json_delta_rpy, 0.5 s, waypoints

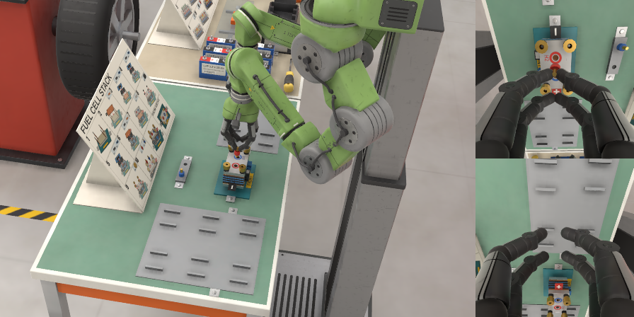R 288 -171 128, 0 0 -100, -100 -6 0, 17, tips 19 -17 147, 18 16 147, -18 17 146, -18 -17 147. L 268 51 133, 0 0 -100, 100 -5 0, 1, tips 19 8 148, 18 -9 148, -18 -5 146, -18 7 146. Base. Camera 117 1385 1296, 8 -73 -67, -99 -16 5

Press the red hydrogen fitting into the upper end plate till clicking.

{"right": {"position": {"x": -0.1, "y": 0.0, "z": 0.1}, "rotation": {"roll": -0.1, "pitch": 0.0, "yaw": 0.0}, "thumb": {"thumb_x": 0.0, "thumb_y": -0.1, "thumb_z": 0.0}, "index": {"index_x": 0.0, "index_y": -0.1, "index_z": 0.0}, "middle": {"middle_x": 0.0, "middle_y": -0.3, "middle_z": 0.7}, "ring": {"ring_x": 0.0, "ring_y": -0.2, "ring_z": 0.3}}, "left": {"position": {"x": -0.5, "y": 7.0, "z": -22.1}, "rotation": {"roll": 0.0, "pitch": 0.0, "yaw": -0.1}, "grip": 0.00, "thumb": {"thumb_x": 0.1, "thumb_y": -6.6, "thumb_z": -2.5}, "index": {"index_x": 0.0, "index_y": 10.1, "index_z": -4.1}, "middle": {"middle_x": 0.0, "middle_y": 4.5, "middle_z": -2.2}, "ring": {"ring_x": 0.0, "ring_y": -4.6, "ring_z": -2.1}}, "base": {"forward": -0.1, "left": 0.0, "turn_left": 0.0}}
